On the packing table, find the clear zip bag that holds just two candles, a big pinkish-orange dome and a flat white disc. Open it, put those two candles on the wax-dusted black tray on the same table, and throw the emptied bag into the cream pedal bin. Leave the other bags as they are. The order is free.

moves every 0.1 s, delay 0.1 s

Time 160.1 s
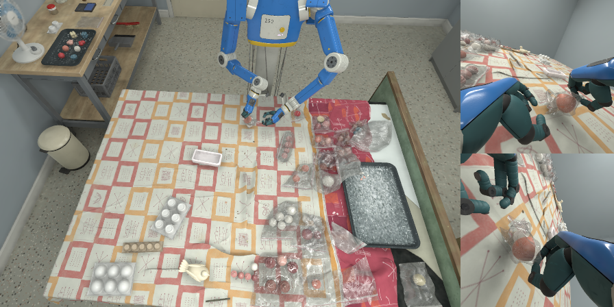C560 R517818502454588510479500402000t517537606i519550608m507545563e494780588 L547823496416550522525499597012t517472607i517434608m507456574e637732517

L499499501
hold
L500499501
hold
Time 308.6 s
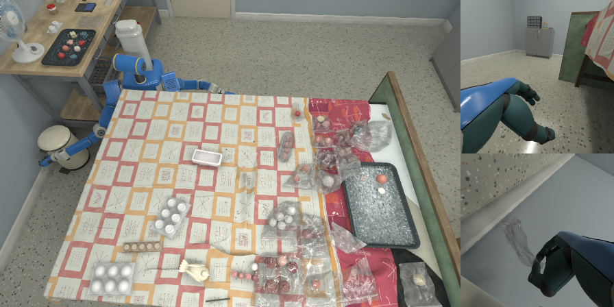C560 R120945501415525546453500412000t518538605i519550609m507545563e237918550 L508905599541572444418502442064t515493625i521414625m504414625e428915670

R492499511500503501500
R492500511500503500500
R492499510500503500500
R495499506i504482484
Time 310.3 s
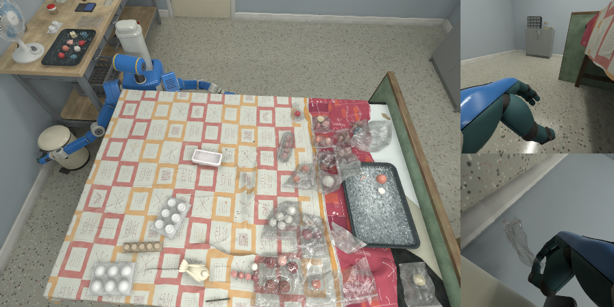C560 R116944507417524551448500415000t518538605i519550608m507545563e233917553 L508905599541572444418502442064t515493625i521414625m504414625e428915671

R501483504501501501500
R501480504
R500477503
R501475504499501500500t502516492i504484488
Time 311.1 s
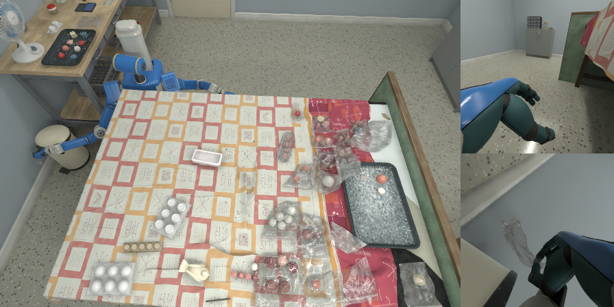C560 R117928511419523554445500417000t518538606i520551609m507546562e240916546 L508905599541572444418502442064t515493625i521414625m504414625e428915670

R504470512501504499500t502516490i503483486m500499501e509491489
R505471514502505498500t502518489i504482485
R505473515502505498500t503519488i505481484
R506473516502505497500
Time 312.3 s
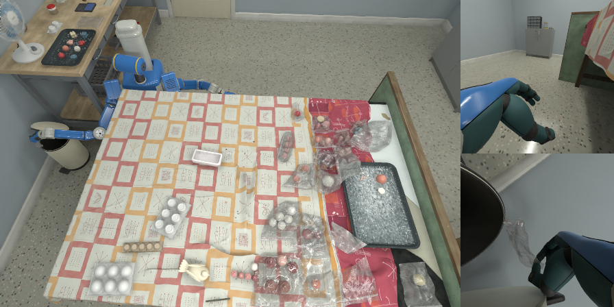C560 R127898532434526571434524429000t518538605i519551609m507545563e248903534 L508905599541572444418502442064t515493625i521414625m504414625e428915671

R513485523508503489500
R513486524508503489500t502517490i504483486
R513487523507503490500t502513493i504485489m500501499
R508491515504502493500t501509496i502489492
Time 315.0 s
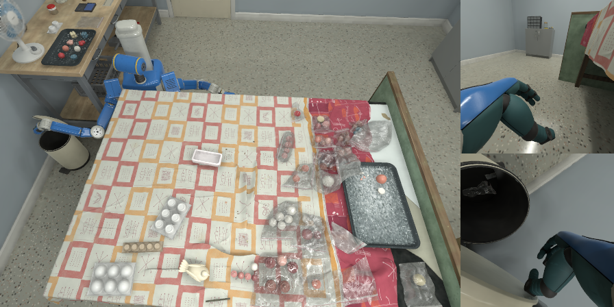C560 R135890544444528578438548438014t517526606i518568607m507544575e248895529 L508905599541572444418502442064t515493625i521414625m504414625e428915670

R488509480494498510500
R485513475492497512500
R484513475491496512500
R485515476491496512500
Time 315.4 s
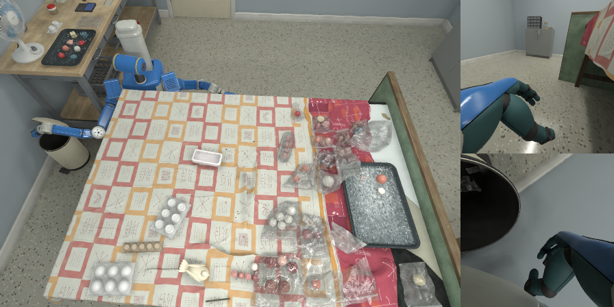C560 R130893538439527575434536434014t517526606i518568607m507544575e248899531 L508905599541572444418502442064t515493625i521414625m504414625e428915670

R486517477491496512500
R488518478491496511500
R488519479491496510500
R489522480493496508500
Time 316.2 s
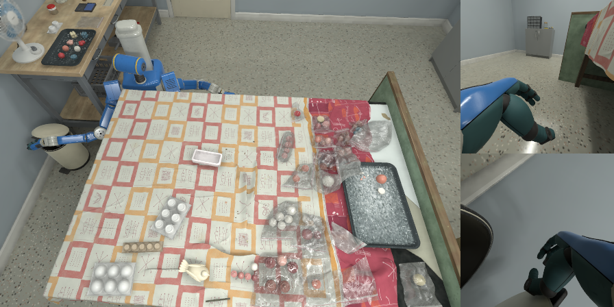C560 R120911519425523562437503422014t518527606i518568607m507544575e244911540 L508905599541572444418502442064t515493625i521414625m504414625e428915671

R495525485499495502500
R496524488499496501500t499500500
R497524491499496500500
R497523492
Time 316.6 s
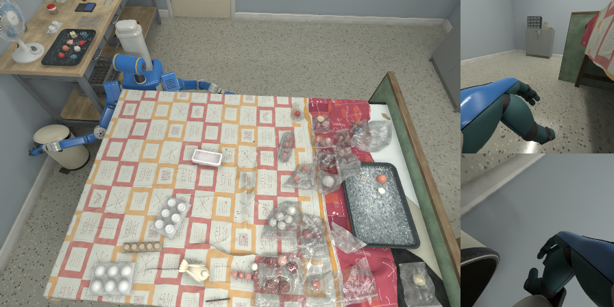C560 R117922512420522556442500418013t518527606i518568607m507544575e241914544 L508905599541572444418502442064t515493625i521414625m504414625e428915670

R498523493500497500500
R498520494
R499518495500498500500
R499514497
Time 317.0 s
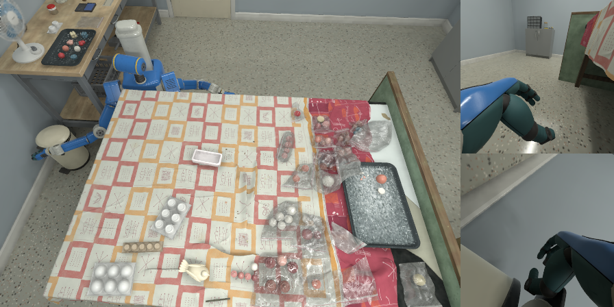C560 R116933509418522553446500416014t517527606i518568607m507544575e237917549 L508905599541572444418502442064t515493625i521414625m504414625e428915670

R500513498
R500511498t500499500
R500511498
R500511498
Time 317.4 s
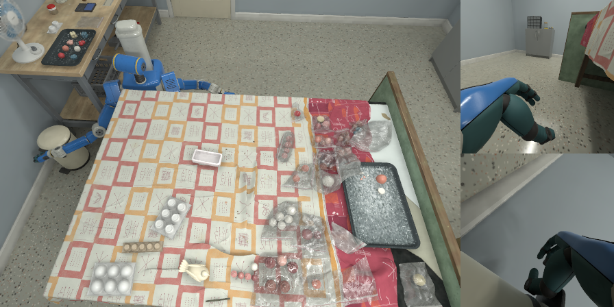C560 R116938508418522552446500416014t517527606i518568607m507544575e235917551 L508905599541572444418502442064t515493625i521414625m504414625e428915670

R501510497t499500500
R504507494500499499500
R507504489499497498500t500501500
R509501485499496498500
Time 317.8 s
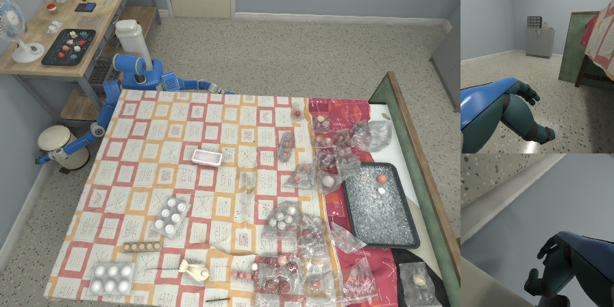C560 R116943506417522552447500415014t517527606i518568607m507544575e233916552 L508905599541572444418502442064t515493625i521414625m504414625e428915670

R509500484499496499500
R510499483499496499500
R510499484499496498500
R506498490
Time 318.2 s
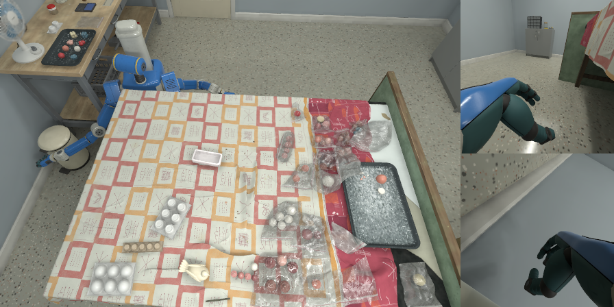C560 R120944498415525546452500412014t517527606i518568607m507544575e235916549 L508905599541572444418502442064t515493625i521414625m504414625e428915670

R502498497500499500500
hold
hold
R510490489499496499500t500493501i499506500e515500490
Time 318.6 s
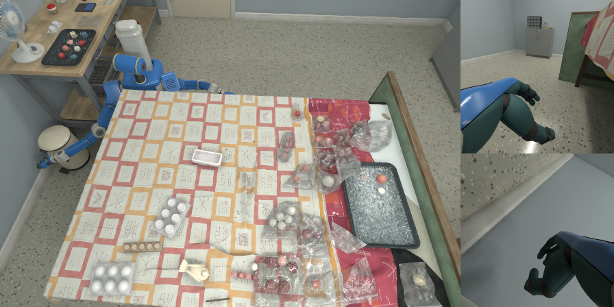C560 R121944496414525545454500411014t517527606i518568607m507544575e236916549 L508905599541572444418502442064t515493625i521414625m504414625e428915670

R520482478499491498500t498486506i497517509
R527476473499489498500t499481514i498525518
R528476476500489498500t499474516i499530513
R530476477500489498500t501474509
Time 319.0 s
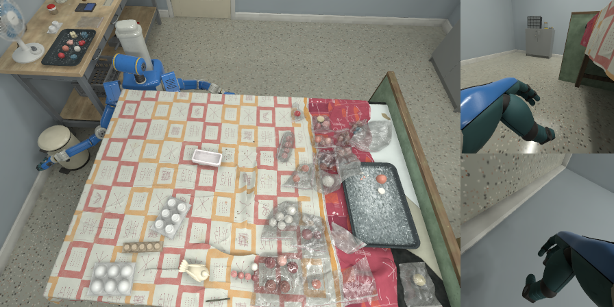C560 R129937487410528534465500406042t516510618i515591623m507544575e248915541 L508905599541572444418502442064t515493625i521414625m504414625e428915670

R531475478500488498500t500482502
R532475478499487498500t499492499i500502500
R534475477499487497500i500501500
R534476477500487497500
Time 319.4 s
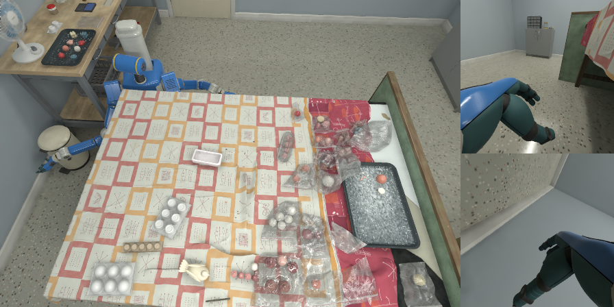C560 R142927477407531517482500402072t516488623i515606624m507544575e257919541 L508905599541572444418502442064t515493625i521414625m504414625e428915670

R530477479500488498500
R519485487499492498500
R507494495
hold
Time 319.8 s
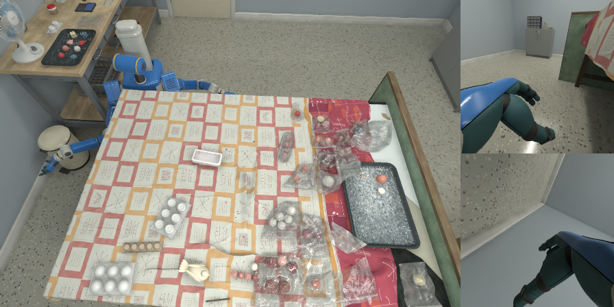C560 R153920468406535504496500400071t515488623i515604624m507544575e259920541 L508905599541572444418502442064t515493625i521414625m504414625e428915671

hold
hold
hold
R499499501
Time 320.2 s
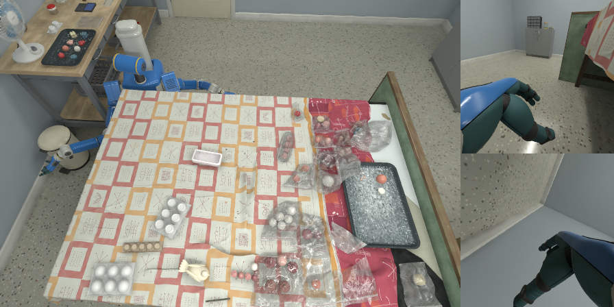C560 R153920468406535504496500400071t515488623i515604624m507544575e259920541 L508905599541572444418502442064t515493625i521414625m504414625e428915671

hold
R499499501
hold
hold
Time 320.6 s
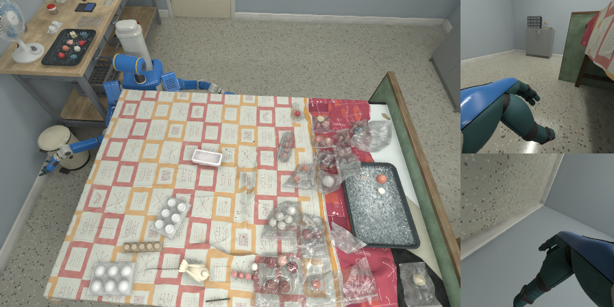C560 R152920469406535504496500400071t515488623i515604624m507544575e258920541 L508905599541572444418502442064t515493625i521414625m504414625e428915671

hold
hold
hold
hold
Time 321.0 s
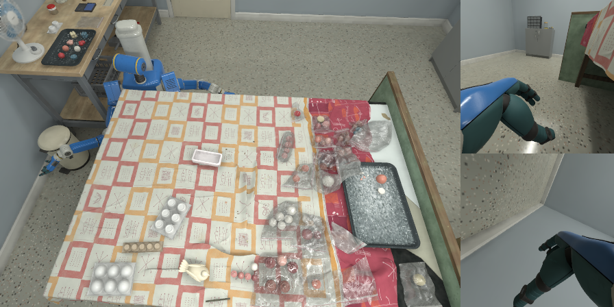C560 R152920469406535504496500400071t515488623i515604624m507544575e258920541 L508905599541572444418502442064t515493625i521414625m504414625e428915671

done
